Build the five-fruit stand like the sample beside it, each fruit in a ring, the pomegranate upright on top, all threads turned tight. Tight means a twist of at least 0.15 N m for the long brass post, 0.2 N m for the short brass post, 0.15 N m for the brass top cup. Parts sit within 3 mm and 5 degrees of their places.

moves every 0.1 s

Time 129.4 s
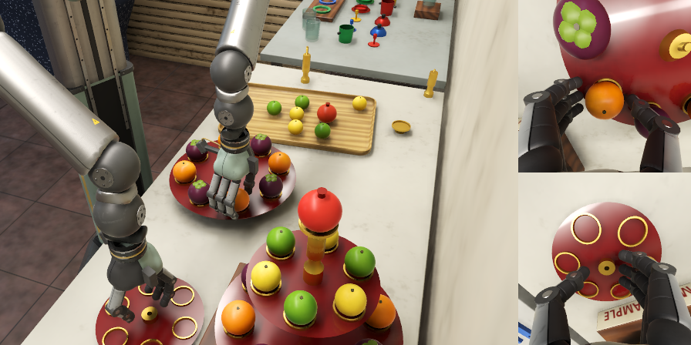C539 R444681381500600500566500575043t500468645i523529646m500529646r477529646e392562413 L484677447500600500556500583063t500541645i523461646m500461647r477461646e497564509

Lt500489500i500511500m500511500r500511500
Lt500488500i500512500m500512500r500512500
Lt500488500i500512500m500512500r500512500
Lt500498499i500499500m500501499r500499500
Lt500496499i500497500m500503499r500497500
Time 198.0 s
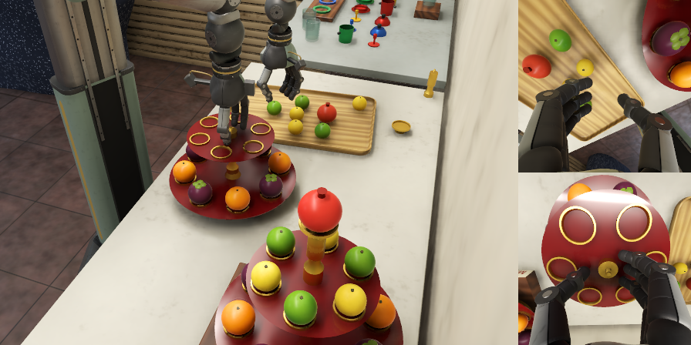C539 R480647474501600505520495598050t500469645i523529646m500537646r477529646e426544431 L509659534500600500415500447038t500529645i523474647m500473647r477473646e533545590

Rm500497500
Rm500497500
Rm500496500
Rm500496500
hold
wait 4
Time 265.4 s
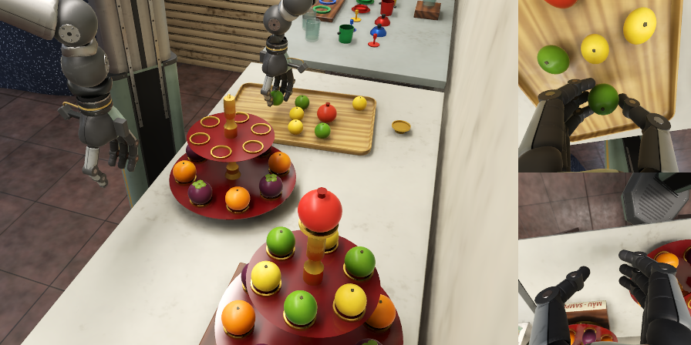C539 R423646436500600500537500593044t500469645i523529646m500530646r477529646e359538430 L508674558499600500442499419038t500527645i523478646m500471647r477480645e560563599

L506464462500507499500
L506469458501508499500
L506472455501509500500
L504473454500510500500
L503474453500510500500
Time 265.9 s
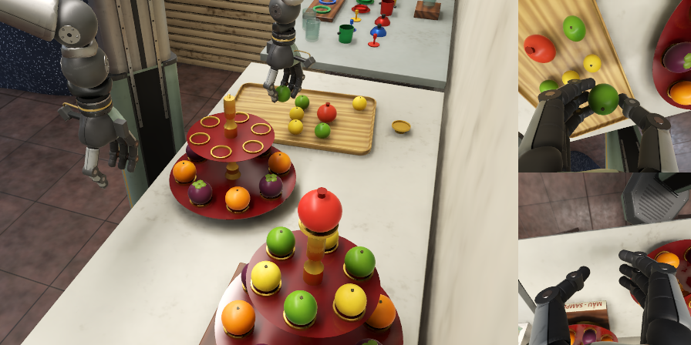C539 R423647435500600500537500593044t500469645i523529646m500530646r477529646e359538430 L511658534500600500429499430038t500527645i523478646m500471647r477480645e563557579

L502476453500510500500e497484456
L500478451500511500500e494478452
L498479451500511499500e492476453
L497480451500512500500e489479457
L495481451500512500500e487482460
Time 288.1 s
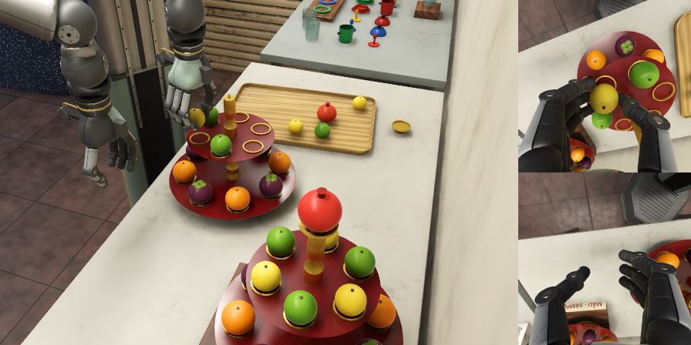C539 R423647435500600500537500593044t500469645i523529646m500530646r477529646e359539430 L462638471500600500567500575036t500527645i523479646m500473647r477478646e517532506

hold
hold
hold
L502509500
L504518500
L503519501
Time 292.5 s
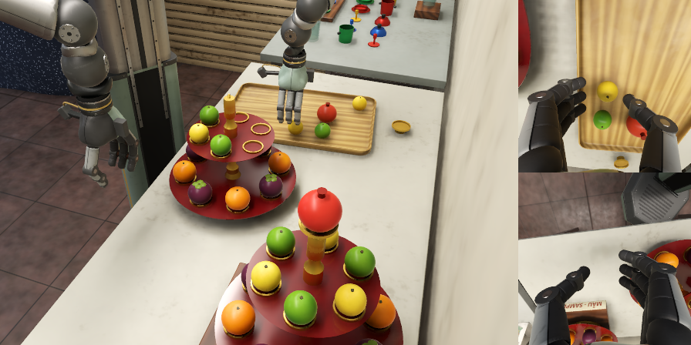C539 R423646436500600500537500593044t500469645i523529646m500530646r477529646e358539430 L519675536499600500520501598055t500537645i523464647m500464647r477464646e563558578

L507505502
L505504501
L503502501e499504503
hold
hold
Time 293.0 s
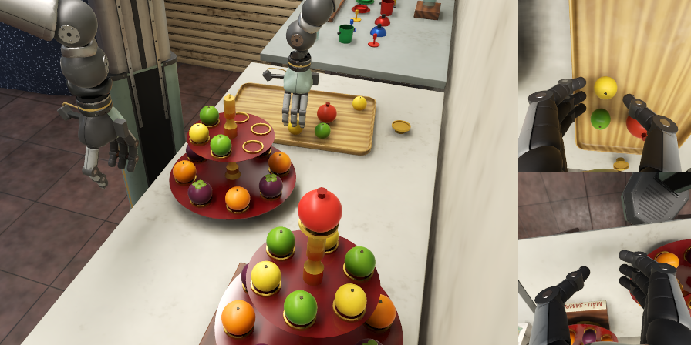C539 R423647435500600500537500593044t500469645i523529646m500530646r477529646e358539430 L522677537499600500520501598055t500537645i523464647m500464647r477464646e563559581

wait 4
L498500500
hold
hold
L500499501
hold
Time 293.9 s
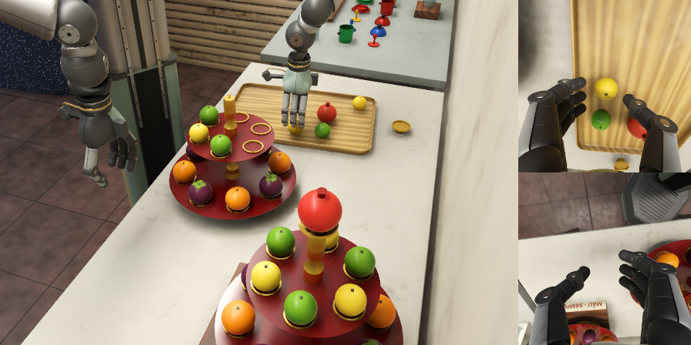C539 R423647435500600500537500593044t500469645i523529646m500530646r477529646e358539430 L521677536499600499520501598055t500537645i523464647m500464647r477464646e563559581

L500505501500500499500
L501516502
L501522503t500497500i500504500m500503500r500503500
L500520502t500493500i500507500m500507500r500507500
L500512501t500490500i500510500m500510500r500510500
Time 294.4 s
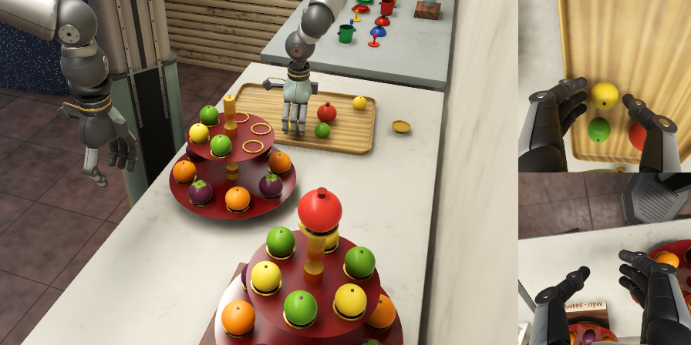C539 R423647435500600500537500593044t500469645i523529646m500530646r477529646e358539430 L522684537500600500520500598054t500537645i523466647m500465647r477465646e562564579

L500504501t500488500i500511500m500512500r500512500
Lt500488500i500512500m500512500r500512500
Lt500501500i500511500m500500499r500511500
Lt500498499i500499500m500503499r500498500
L499491500t500496498i500497499m500504498r500496500
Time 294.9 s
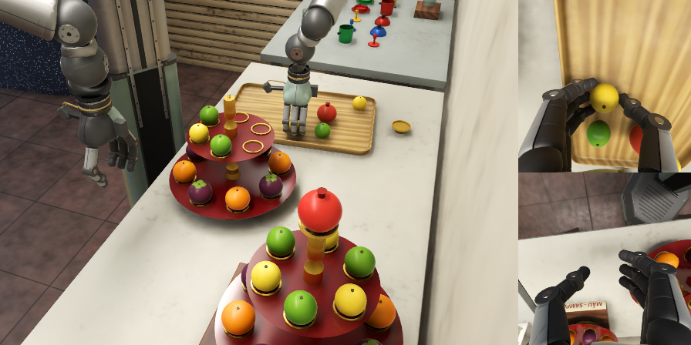C539 R423647435500600500537500593044t500469645i523529646m500530646r477529646e358539430 L522686537500600500520500598041t500530646i523481647m500472647r477481646e562564579

L498475499
L496461493t500492498i500501499m500507499r500501499e503480496
L493454484t500493499
L489453475m500508499
L487457469t500495499r500501500
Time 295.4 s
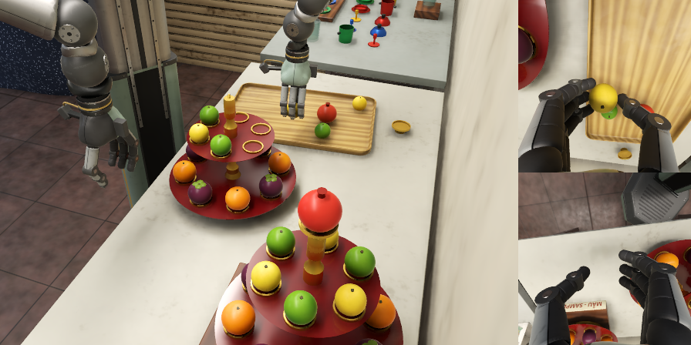C539 R423646436500600500537500593044t500469645i523529646m500530646r477529646e359539430 L519666530500600499520501598038t500527645i523478646m500471647r477478646e563555576

L485461465501500499500
L484463462e493480454
L483467460e491479455
L482469458
L481473458
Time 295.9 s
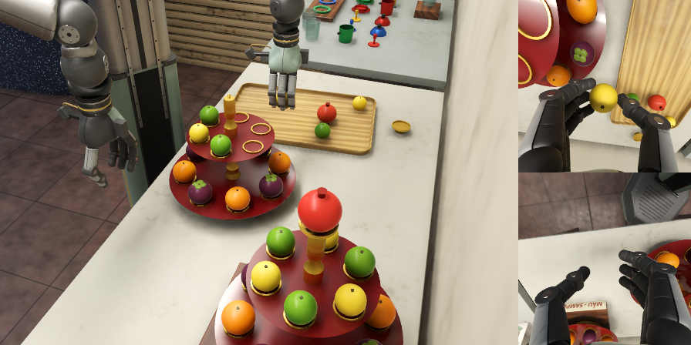C539 R423647435500600500537500593044t500469645i523529646m500530646r477529646e359539430 L512649511501600500520500598038t500527645i523479646m500472647r477478646e559545553

L481475455e479475454
L480479453e475475454
L480482451e475485459
L479488452500500501500e471488460
L480492452e468486461
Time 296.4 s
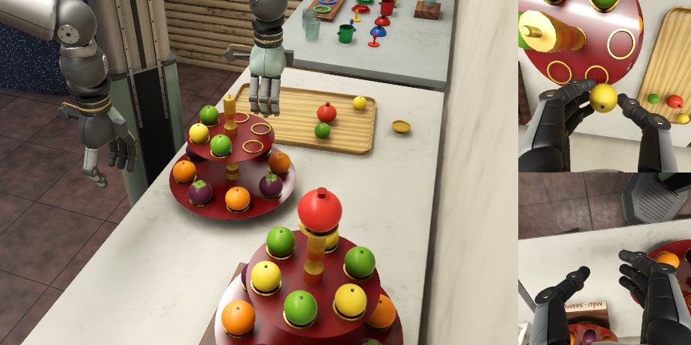C539 R423646435500600500537500593044t500469645i523529646m500530646r477529646e358539430 L500638482501600500520500598038t500527645i523479646m500472647r477478646e546535530

L482497456e468494465
L486502464e475502474
L490503476
L494502486
L498501495
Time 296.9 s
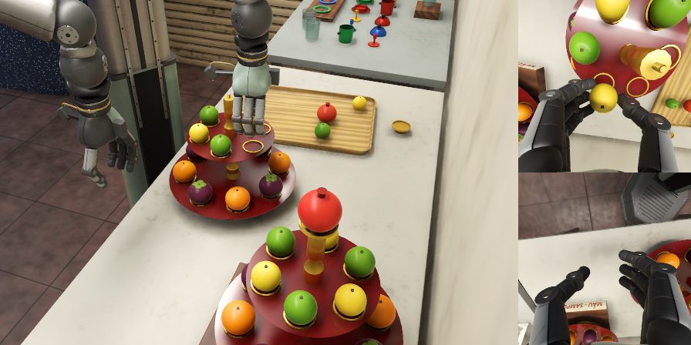C539 R422647435500600500537500593044t500469645i523529646m500530646r477529646e358539430 L493638464501600500520500598038t500527645i523479646m500472647r477478646e534534517

L500500499
L500500501
hold
hold
hold
hold
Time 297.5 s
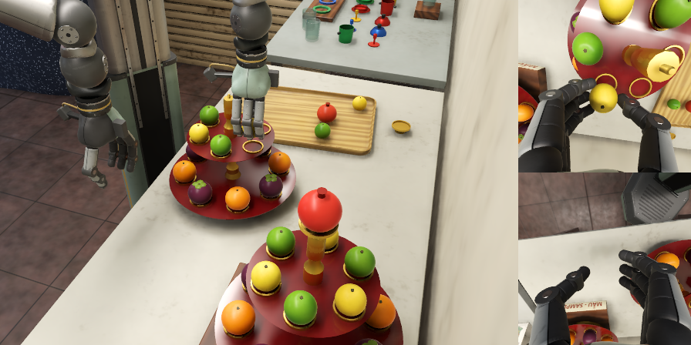C539 R422647435500600500537500593044t500469645i523529646m500530646r477529646e358539430 L493639463501600500520500598038t500527645i523479646m500472647r477478646e533534517

L501499503
hold
L501499503
L501499502
hold
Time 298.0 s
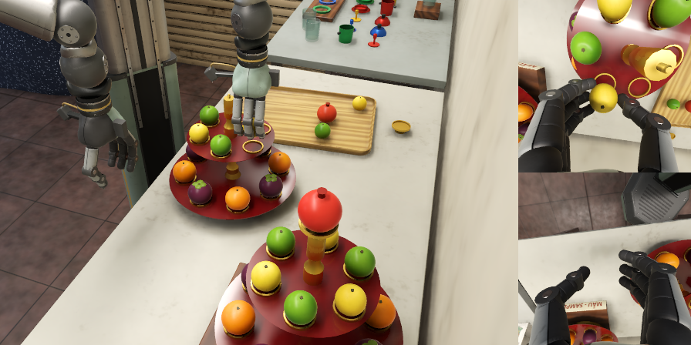C539 R423647435500600500537500593044t500469645i523529646m500530646r477529646e358539430 L493639464501600500520500598038t500527645i523479646m500472647r477478646e534534517

L500501501
L501509502
L502518503
L501519502
L500515502500500500500t500497499m500506498
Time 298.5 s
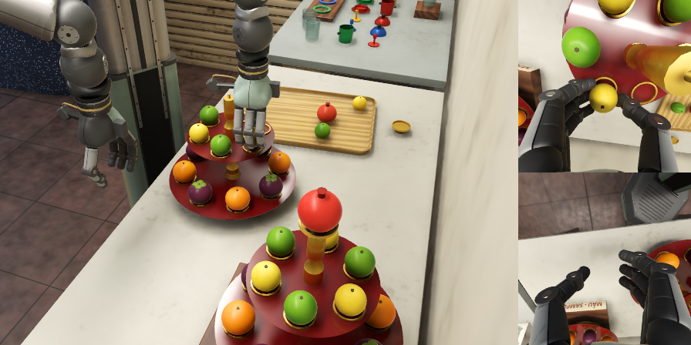C539 R423647435500600500537500593044t500469645i523529646m500530646r477529646e358539430 L494646464500600500520500598038t500527645i523479646m500472647r477478646e534539516

L500507502t500499500m500502500
L500502502t500501500i500499500m500499500
L500499501r500499500
Lt500501500i500498500m500499500r500498500
Lt500501500i500498500m500499500
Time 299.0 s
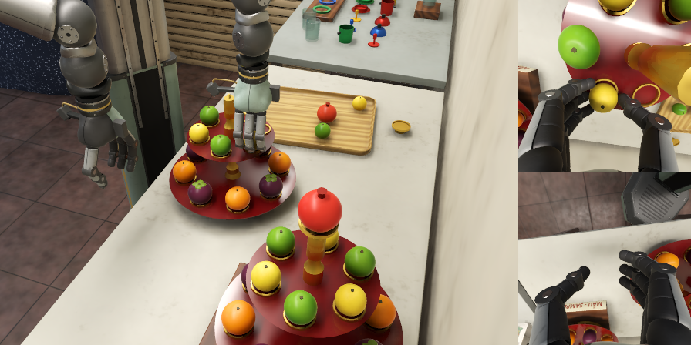C539 R422647435500600500537500593044t500469645i523529646m500530646r477529646e358539430 L494647464501600500520500598041t500529645i523477646m500470647r477477646e533540516

Lt500503500i500496500m500497500r500496500
Lt500508499i500491500m500493499r500491500
L500499502t500508500i500490501r500490501
Lt500506500m500497500
Li500495500m500500499
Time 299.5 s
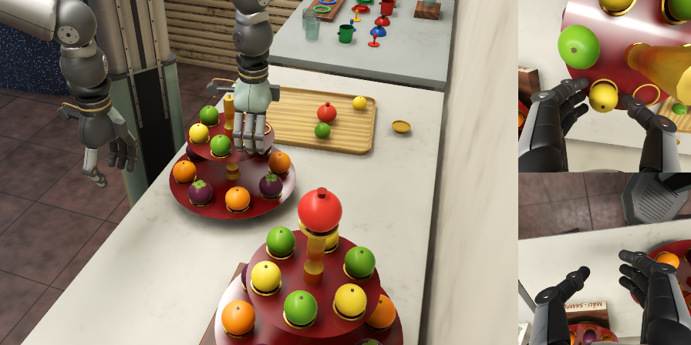C539 R423647435500600500537500593044t500469645i523529646m500530646r477529646e358539430 L494647464501600500520500598054t500535645i523468647m500464647r477468647e533540516

Lt500501500m500502500r500498500
hold
Li500499500r500499500
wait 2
L501483503
L503467505500501500500t500502500i500498500m500498500r500498500e505478506
L508466513500505500500r500497500e509475511
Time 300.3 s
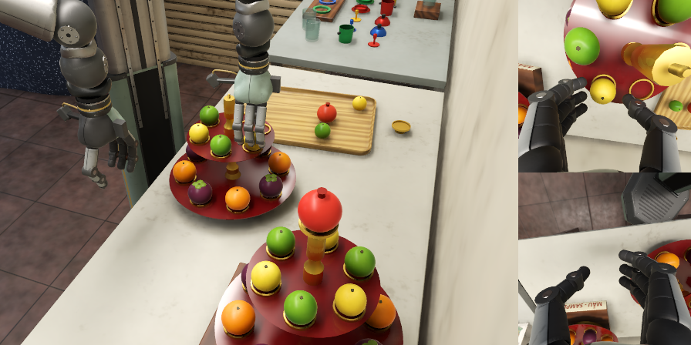C539 R423647435500600500537499593044t500469645i523529646m500530646r477529646e358539430 L494640465501600500521500598053t500536645i523465646m500465647r477466647e535535517

L514474522500509500500
L522489533500513500500
L528503540500516500500m500499500
L528514540500518500500
L527519539500519500500e521503529
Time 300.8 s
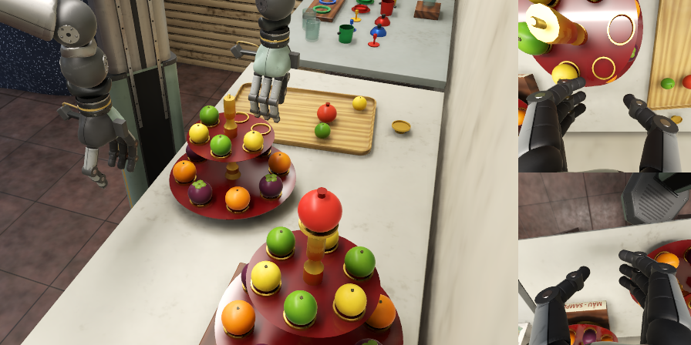C539 R423647435500600500537500593044t500469645i523529646m500530646r477529646e358539430 L506637482500600499545500589057t500538645i523464646m500464647r477463647e548531533

L524521536501519500500
L523521534500519500500
L521523533500519500500
L521524532500519500500
L522525532500520500500e514520529
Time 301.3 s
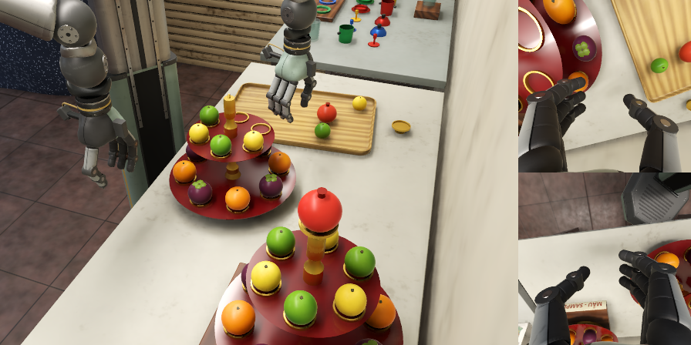C539 R423647435500600500537500593044t500469645i523529646m500530646r477529646e358539430 L518649500500600500574500568057t500538645i523464646m500464647r477463647e557535548

L522524531500519500500e514523533
Re502502499 L523526533500519500500e512524535
L523527534500519499500e511522537
Re503498499 L524529535500519499500e508523538
L524531537500519500500e505523539
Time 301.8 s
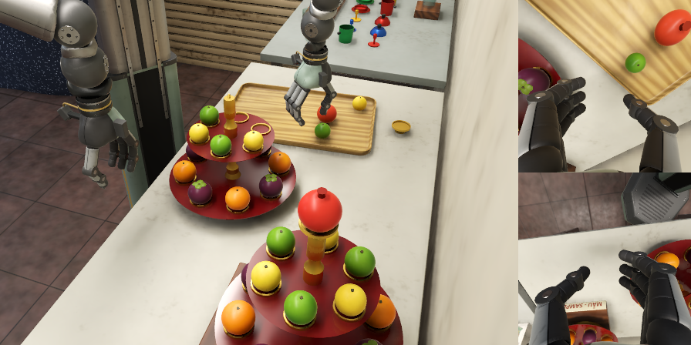C539 R423647435500600500537500593044t500469645i523529646m500530646r477529646e358539430 L529663516500600500591500541057t500538645i523464646m500464647r477463647e563548568

L524528534499516500500e503519540
L522526532500512499500e501516533
L515518523500507499500
L508509512
L503503505
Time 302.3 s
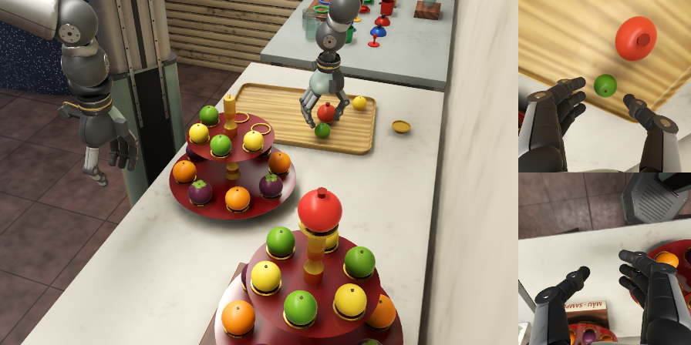C539 R423646436500600500537500593044t500469645i523529646m500530646r477529646e358539430 L541676532500600500598500519057t500538645i523464646m500464647r477463647e564554583

L500500502500500500500
hold
hold
hold
hold
L498499500
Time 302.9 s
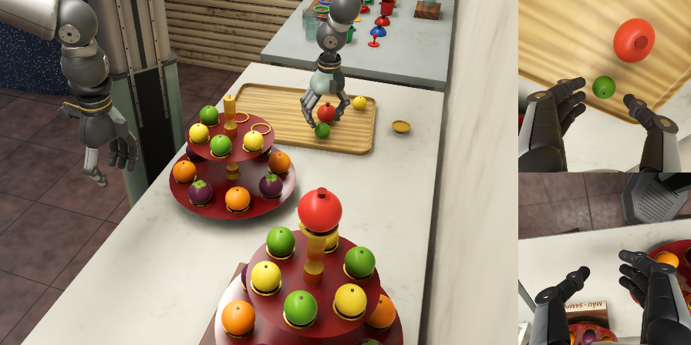C539 R423647435500600500537500593044t500469645i523529646m500530646r477529646e358539430 L541676532500600500598500519057t500538645i523464646m500464647r477463647e564554584

L498499499
hold
hold
hold
L500512501
L500524501t500498500i500502500m500502500r500502500
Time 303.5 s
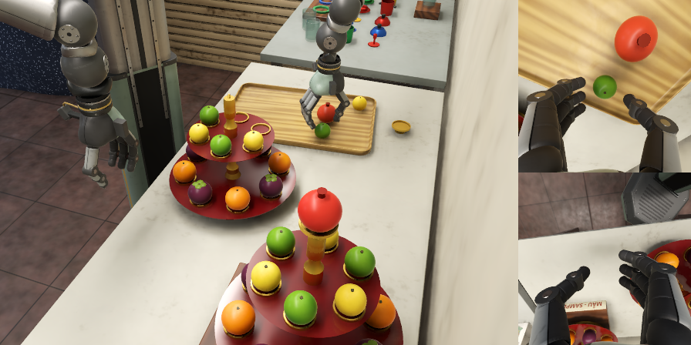C539 R423647435500600500537500593044t500469645i523529646m500530646r477529646e358539430 L540677532500600500598500519057t500538645i523464646m500464647r477463647e563556582

L499524501499501501500t500495500i500505500m500505500r500505500
L499517500t500491500i500508500m500509500r500509500
L499509501500500500500t500489500i500511500m500511500r500511500
L500502501t500488500i500512500m500512500r500512500
Lt500498500i500512500m500500499r500512500
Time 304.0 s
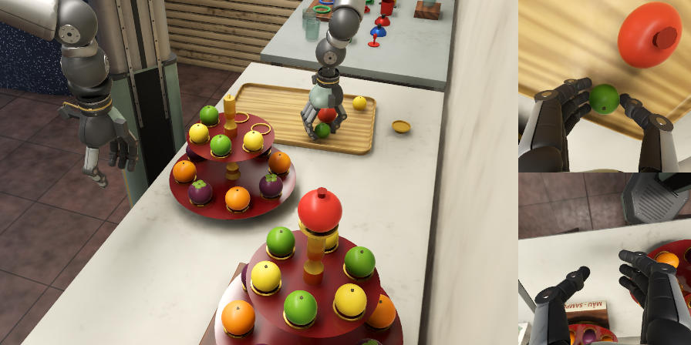C539 R423647435500600500537500593044t500469645i523529646m500530646r477529646e358539430 L541686532500600500598500519043t500531645i523473646m500471647r477472647e563560580

L499500501t500498499i500499500m500502499r500500499
L499497501t500496498i500497499m500505498r500498499
L498484500
L496468497500502500500t500494499i500500499m500507499r500501500
L490458489500507500500i500501500r500501500
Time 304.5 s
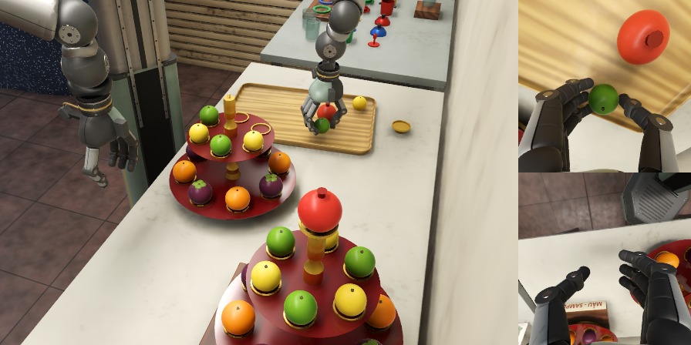C539 R423647435500600500537500593044t500469645i523529646m500530646r477529646e358539430 L540680531500600500598501518042t500529645i523475646m500470647r477476646e563557582

L483456482500511499500
L477458475500515499500
L475463472500517500500
L474467472501518500500
L473469472500519500500e495485462
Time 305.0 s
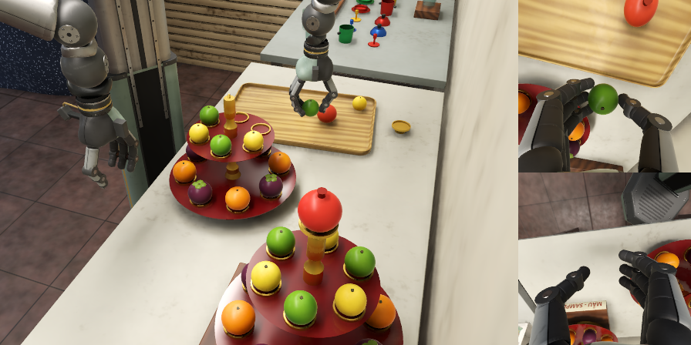C539 R423647435500600500537500593044t500469645i523529646m500530646r477529646e359539430 L528659518500600500599500490041t500528645i523476646m500470647r477477646e563549571

L473472472500519500500e493485461
L473473472500519500500e491485461
L473475471500518500500e488485460
L472476469500518500500
L470477467500518500500
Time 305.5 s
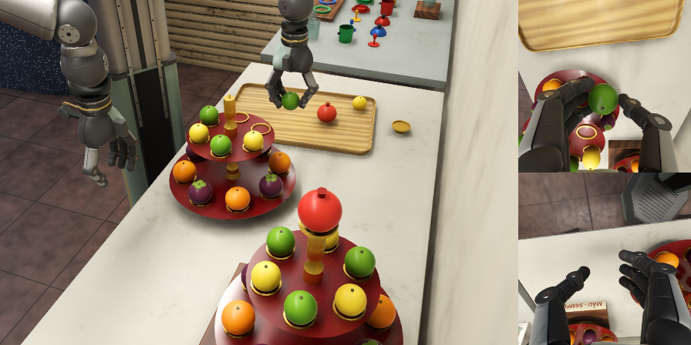C539 R423646435500600500537500593044t500469645i523529646m500530646r477529646e359538430 L514645501500600500590500456041t500528645i523476646m500470647r477477646e558540550

L469479466500518500500
L468482465500516500500
L470487467500513500500
L477496476500508500500
L486504486
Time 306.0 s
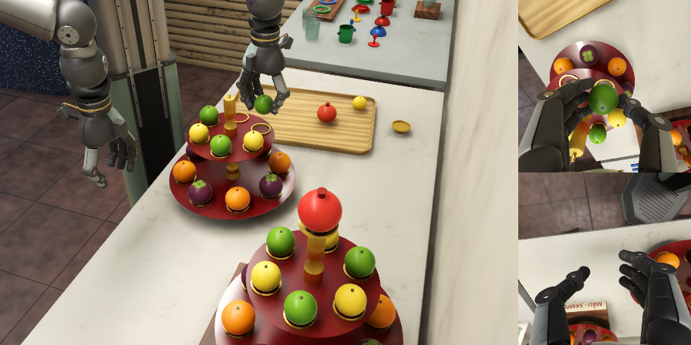C539 R422647435500600500537500593044t500469645i523529646m500530646r477529646e359538430 L498637483500600500575500434041t500528645i523476646m500470647r477477646e547536530

L494504495
hold
hold
hold
hold
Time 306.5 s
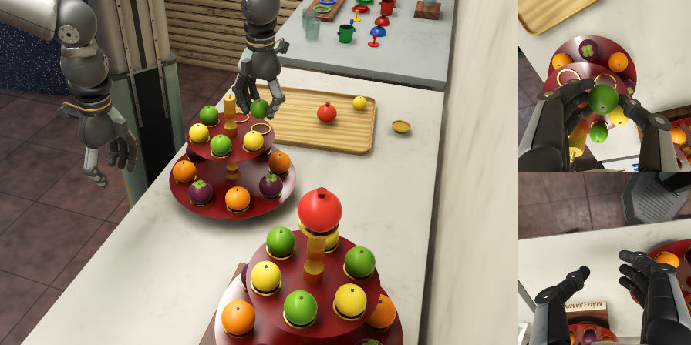C539 R423647435500600500537500593044t500469645i523529646m500530646r477529646e359538430 L497638481500600500575500434041t500528645i523476646m500470647r477477646e545537528

hold
hold
L501500502
hold
L501499502
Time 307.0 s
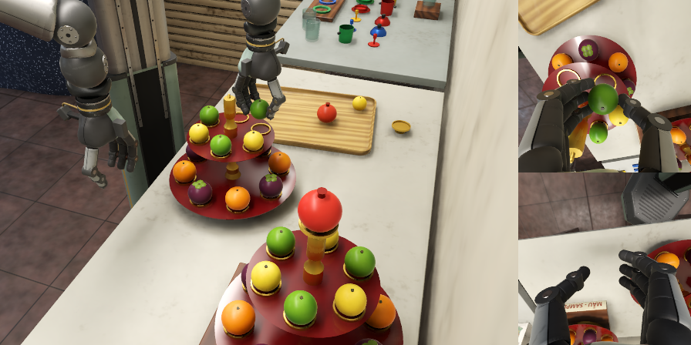C539 R423647435500600500537500593044t500469645i523529646m500530646r477529646e359538430 L497639481500600500575500434041t500528645i523476646m500470647r477477646e545537528

hold
hold
L500506500
L500513499e497506496
L501516499e497508496
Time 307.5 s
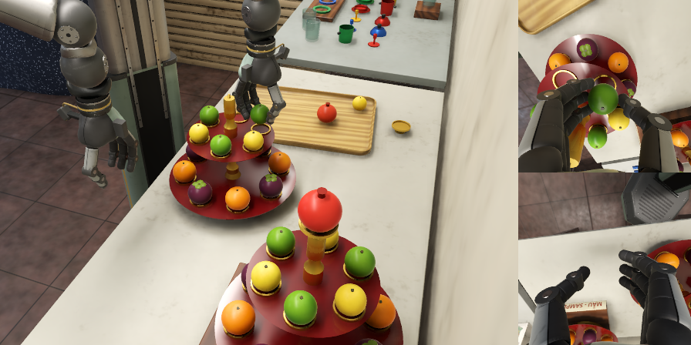C539 R423647435500600500537500593044t500469645i523529646m500530646r477529646e358539430 L497642481500600500575500434041t500528645i523476646m500470647r477477646e545539528

L501515500e498510497
L500512501e500509498
L500509502t500497499m500506499e499506498
L500504502t500499500m500502500e500502498
Lt500501500m500499500
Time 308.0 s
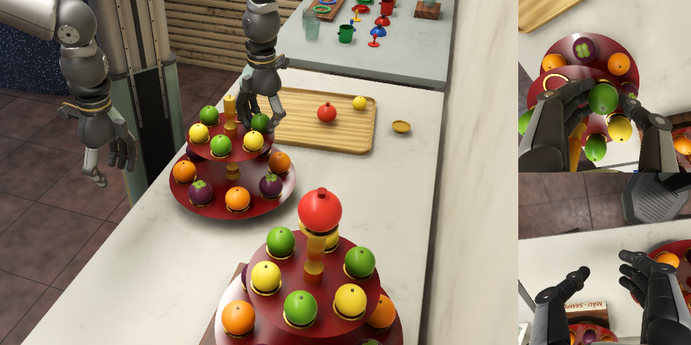C539 R423647435500600500537500593044t500469645i523529646m500530646r477529646e358539430 L497647481500600500575500434041t500529645i523476646m500470647r477477646e544542527

Li500499500r500499500
Lt500501500i500498500m500499500r500498500
Lt500501500m500499500
Lt500503500i500496500m500497500r500496500
Lt500507500i500491500m500494500r500491500
Li500491501r500490501
